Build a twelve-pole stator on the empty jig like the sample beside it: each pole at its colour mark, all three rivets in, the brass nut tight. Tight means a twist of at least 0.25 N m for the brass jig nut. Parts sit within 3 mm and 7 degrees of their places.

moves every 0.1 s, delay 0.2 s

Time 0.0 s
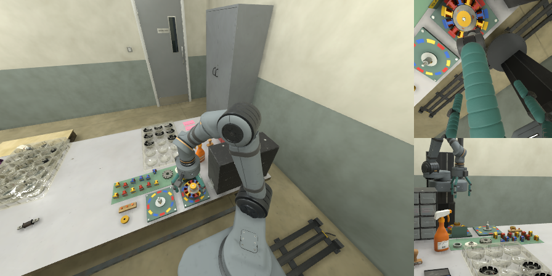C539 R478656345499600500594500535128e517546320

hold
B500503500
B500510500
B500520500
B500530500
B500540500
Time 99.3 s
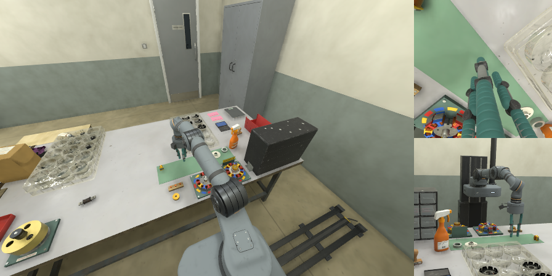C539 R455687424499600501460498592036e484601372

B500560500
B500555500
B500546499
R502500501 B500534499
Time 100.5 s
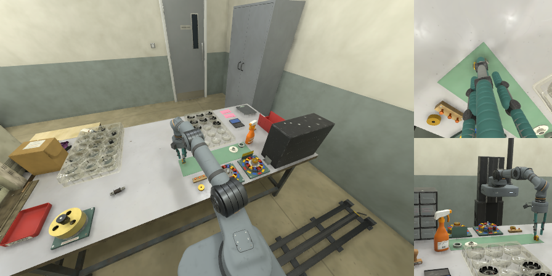C539 R455687424499600501460498592036e482602372

R500504500
R500508499
R500510499499499500500
R501510500
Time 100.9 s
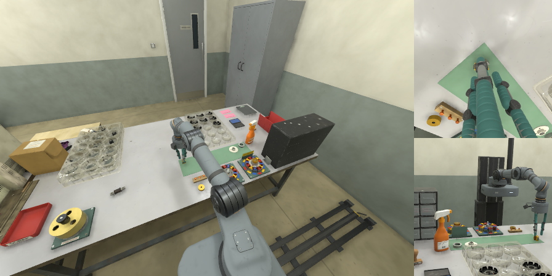C539 R455689424499600501460498592036e482602372

hold
R499502500500500500464
hold
R500500500
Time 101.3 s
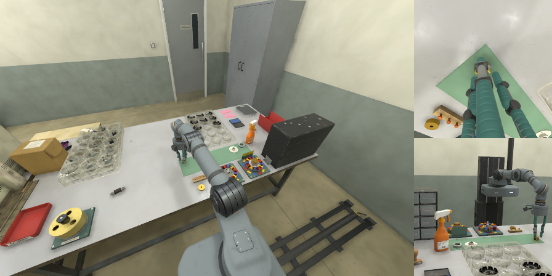C539 R455692423499600500460499591036e482605372

hold
hold
hold
R500498500
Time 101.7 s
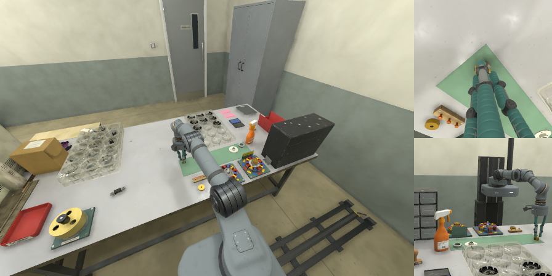C539 R455692424499600500460499591023e481605372

R500491500
R501482499500501500500
R506471498500507500500
R514466496500516500500
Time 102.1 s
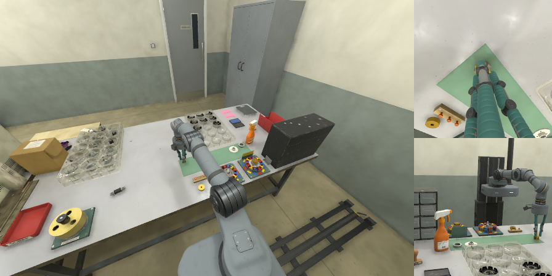C539 R455689423499600500460499592023e482604372

R528475492500529500500
R539489488499541500500
R543498487499546500500
R543500486499547500500
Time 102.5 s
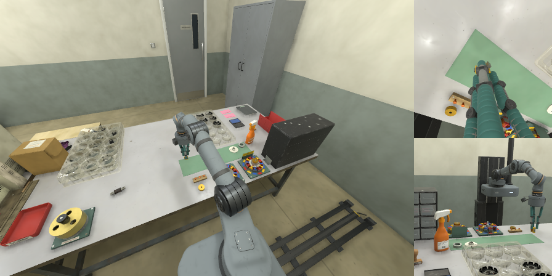C539 R463678421500600501491498600023e487590370

R542501486499547500500
R543501486499547500500
R544501486499547500500
R543501487499547500500
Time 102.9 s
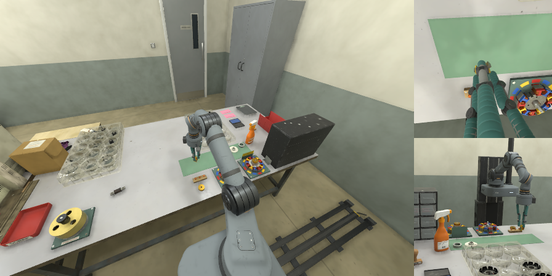C539 R481678415499600501557499582023e500578367

R543501487499547499500
R543501487499547499500
R543501487499548500500
R543501487499547500500
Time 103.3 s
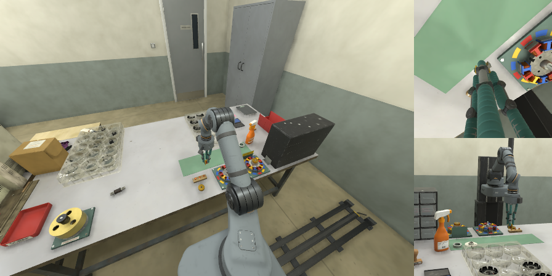C539 R500679409500600501596500527023e512570365

R541501487499545499500
R537501489500541499500
R528501491500532499500
R519500494500521499500
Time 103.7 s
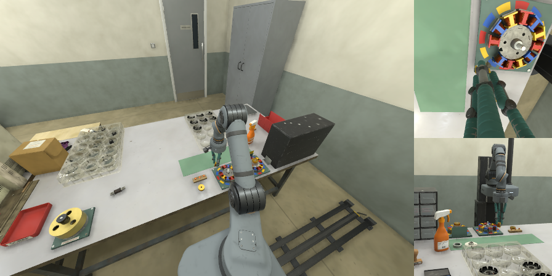C539 R518680403499600500592500460023e523565362

R510500497500511500500
hold
hold
hold
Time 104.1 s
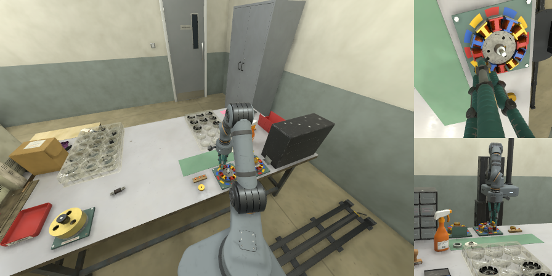C539 R525680401499600500577501436023e528563361

R499503500501501499500
R500507499502503499500
R500510499
R501510499500501500500
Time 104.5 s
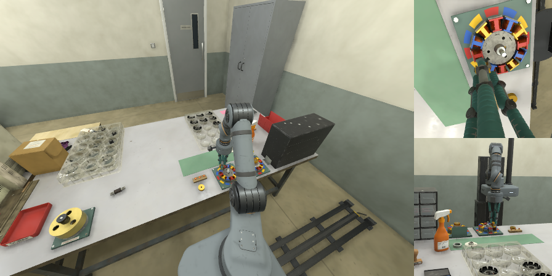C539 R525681401500600501576501435023e528564361

R501509500
R500507500
R500507500
R500508499
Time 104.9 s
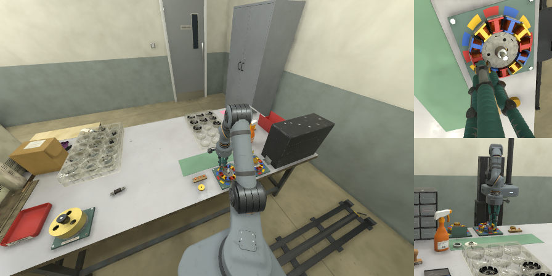C539 R525685401500600502575501434023e527566363

R500506500
hold
hold
hold
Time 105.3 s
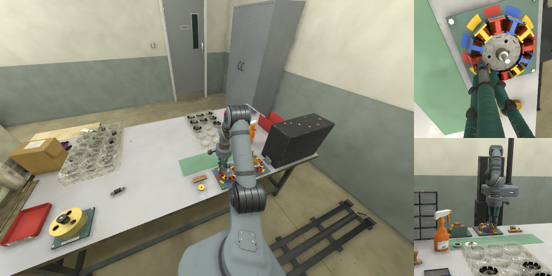C539 R525688401500600501575501434023e527567365

R500500500500500500510
R500500500500500500508
hold
hold
R499500500
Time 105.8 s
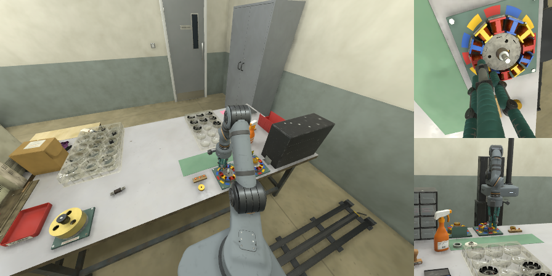C539 R525688401500600502575501434031e527567365

R496495503500501500500
R490490507500502500515
R478492515500503500500
R467499523500505500500
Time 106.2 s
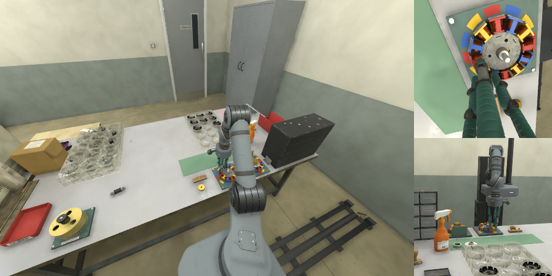C539 R524687401500600502575501434031e527567364

R460503528500506500500
R458504530499507500500
R457504530500507500500
R458505530500507500500
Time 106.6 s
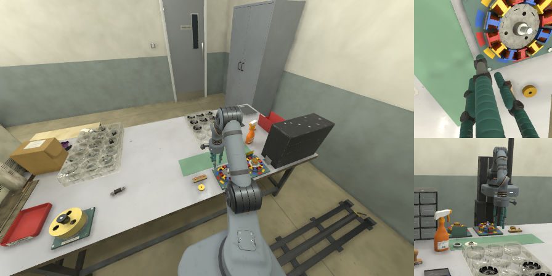C539 R512685410500600501570501429046e518571367

R459505530501506500500
R462504528501506500500
R470502521501505501500
R480501515501503501500
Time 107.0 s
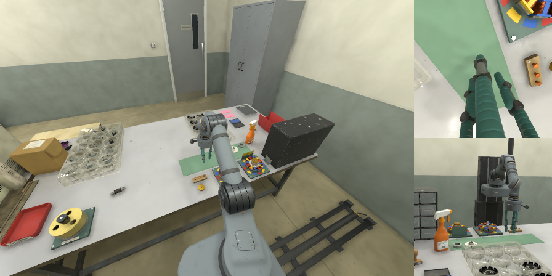C539 R495687423501600499562499422046e506584374

R491500509
hold
R500500501
hold
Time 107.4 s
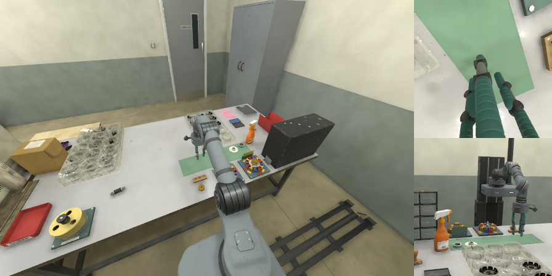C539 R485688430500600499559499419046e500595377

B500499500
B500493500
B500483500
B500472500
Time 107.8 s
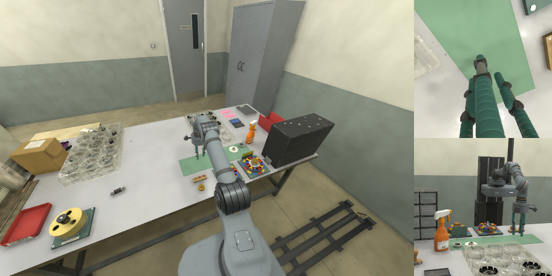C539 R485688430500600500559500419046e500594377

B500460500
B500451500
B500443501
B500438501
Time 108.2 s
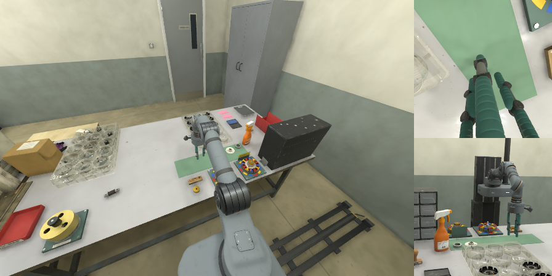C539 R486688430500600500559500419046e500594377

B500434500
B500434500
B500434500
B500439500
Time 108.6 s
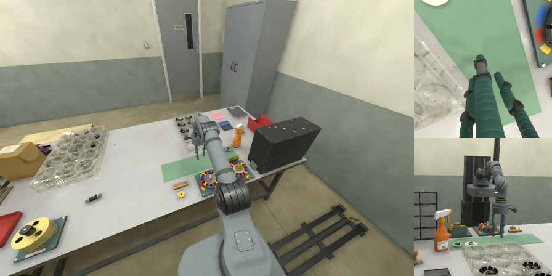C539 R485688430500600500559500419046e500594377

B500445500
B500452501
B500462501
B500473500
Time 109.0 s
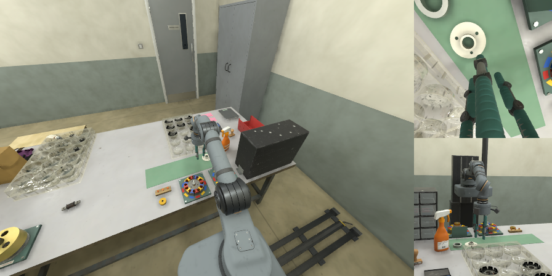C539 R485688430500600500559500419046e499594376

B500484500
hold
hold
hold
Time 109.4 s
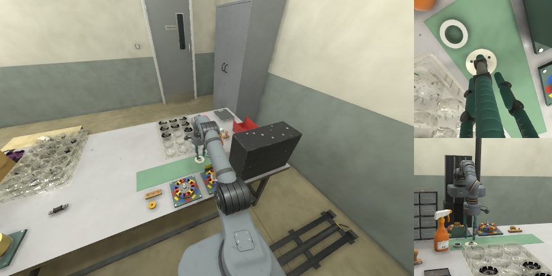C539 R485688430499600500559500419046e499594376

hold
hold
hold
hold
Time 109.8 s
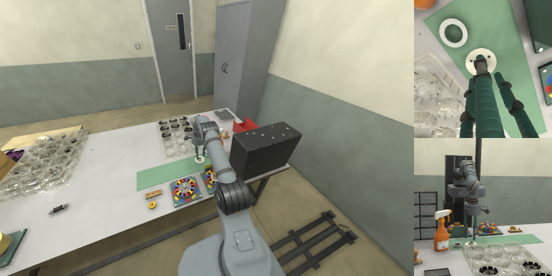C539 R485688430500600500559500419046e500594377

hold
R500505500
R500511501
R499516501500501500500
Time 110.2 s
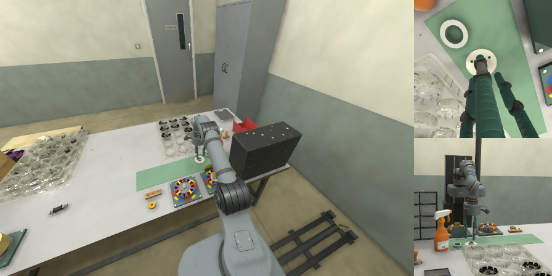C539 R485688430500600500559500419046e500594377

R499517502
R500515501
R500511500
R500505500
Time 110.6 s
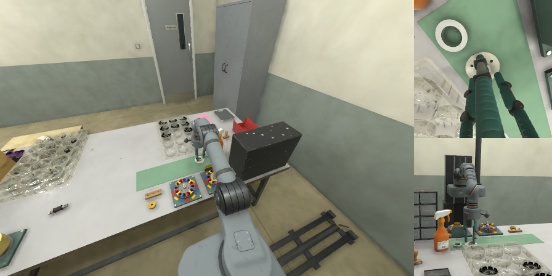C539 R485695430500600500558500419046e499598378

hold
R500500500
hold
R500500500500500500460
R500500500500500500460
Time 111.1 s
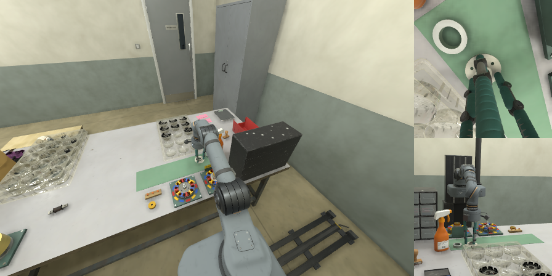C539 R485697430500600500558500419046e499600378

R500500500500500500460
R500500500500500500462
hold
hold
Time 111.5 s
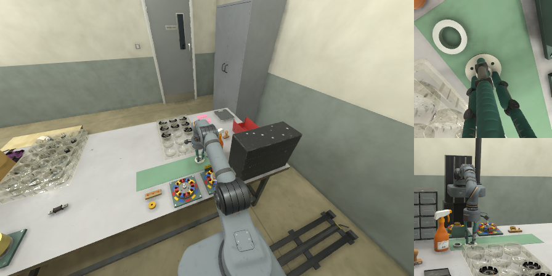C539 R485697430500600500558500419032e499600378

hold
hold
R500496500
R500488500
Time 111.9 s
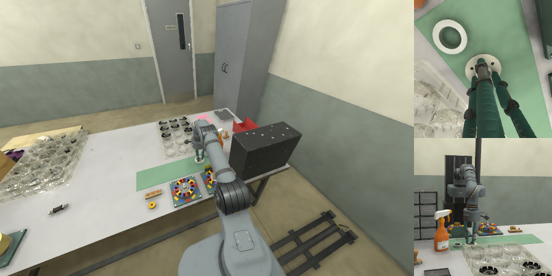C539 R485697430500600500558500419031e499600378

R500476499
R500464498
R497461489500496500500
R492467473499491500500
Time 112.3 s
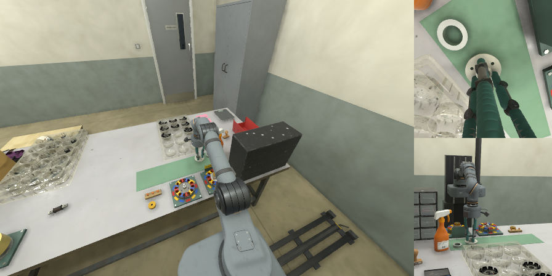C539 R485690430500600501558501419031e499596377

R487478460499486499500
R485488453499484499500
R485496450499483500500
R486500450499483500500
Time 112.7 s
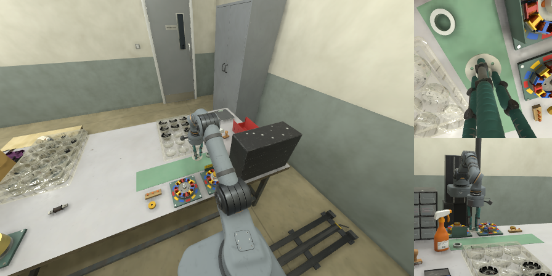C539 R481677418500600501570501428031e498579370

R486501451499483500500
R485501450498483500500
R485501450498483500500
R485501451499483500500
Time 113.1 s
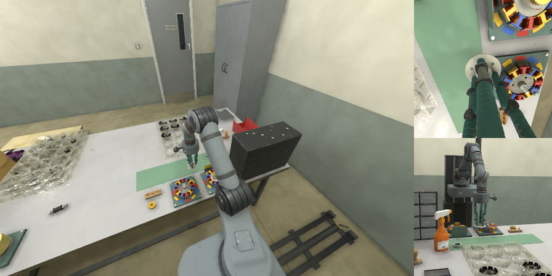C539 R474677397500600501586501448031e495566358

R486500452499484499500
R486500454499485499500
R488501462499487500500
R492501473499490500500
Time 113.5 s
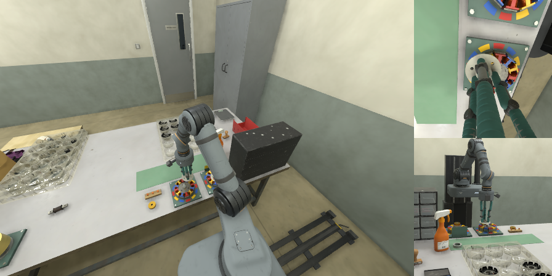C539 R467678376500600501596500471031e490559347

R496500484499494500500
R498500493
hold
hold
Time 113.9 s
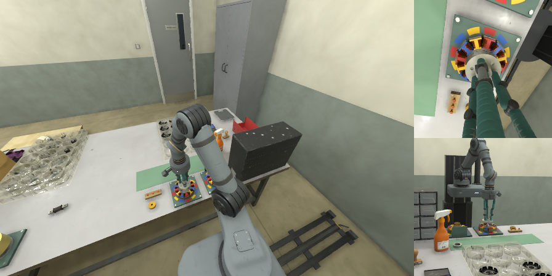C539 R464678366500600500599500483031e487556341

hold
R499503501
R498507502500500501500
R499513502
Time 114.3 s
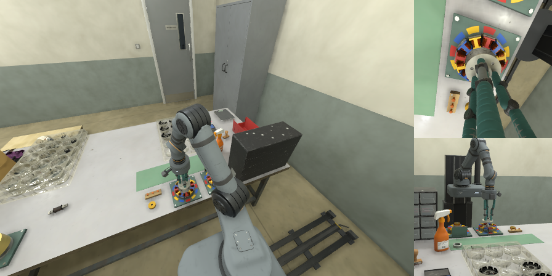C539 R464678366500600500599500483031e487556341

R500516500
R500514500
R500510500
R500509500
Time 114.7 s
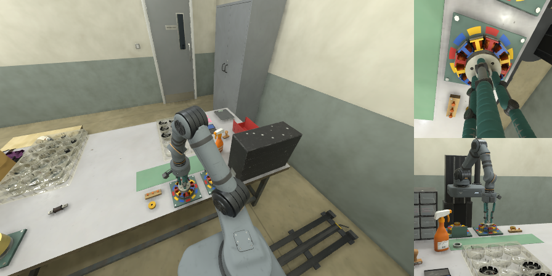C539 R463684366499600500599501483031e485559343

R500509499
R500509500
R500507500
R500504500
